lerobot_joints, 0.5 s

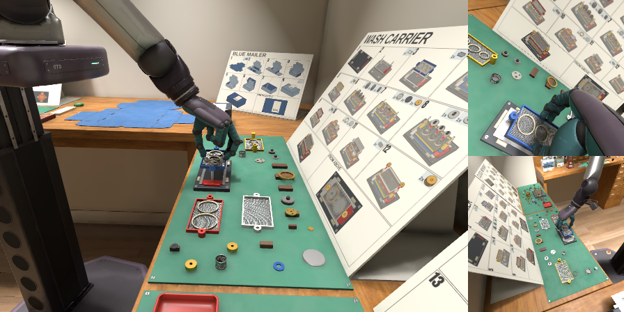R joints 49 68 50 117 37 -32 -85, 513 6 947, 0 0 -100, 98 19 0, 40, tips 15 21 124, 23 74 125, 7 77 125, -10 42 56, -22 42 51. Torso joints 855. Base. Camera 690 -547 1186, -21 89 -39, 97 24 3
{"j1.pos": 48.8, "j2.pos": 68.2, "j3.pos": 49.9, "j4.pos": 117.4, "j5.pos": 36.7, "j6.pos": -31.7, "j7.pos": -85.4, "grip.pos": 41, "thumb_x.pos": 14.6, "thumb_y.pos": 20.8, "thumb_z.pos": 124.2, "index_x.pos": 23.0, "index_y.pos": 74.2, "index_z.pos": 125.1, "middle_x.pos": 6.6, "middle_y.pos": 76.9, "middle_z.pos": 125.3, "ring_x.pos": -9.9, "ring_y.pos": 42.5, "ring_z.pos": 56.4, "little_x.pos": -22.0, "little_y.pos": 41.9, "little_z.pos": 51.3, "t1.pos": 854.9, "forward.pos": 0.0, "left.pos": 0.0, "turn_left.pos": 0.0}

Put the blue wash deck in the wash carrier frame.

{"j1.pos": 48.6, "j2.pos": 72.5, "j3.pos": 48.5, "j4.pos": 115.7, "j5.pos": 32.5, "j6.pos": -33.0, "j7.pos": -84.4, "grip.pos": 26, "thumb_x.pos": 16.0, "thumb_y.pos": 31.8, "thumb_z.pos": 122.2, "index_x.pos": 22.6, "index_y.pos": 70.5, "index_z.pos": 124.5, "middle_x.pos": 6.4, "middle_y.pos": 70.0, "middle_z.pos": 123.4, "ring_x.pos": -10.0, "ring_y.pos": 42.4, "ring_z.pos": 57.1, "little_x.pos": -21.6, "little_y.pos": 41.8, "little_z.pos": 51.6, "t1.pos": 854.9, "forward.pos": -0.2, "left.pos": 0.0, "turn_left.pos": 0.0}
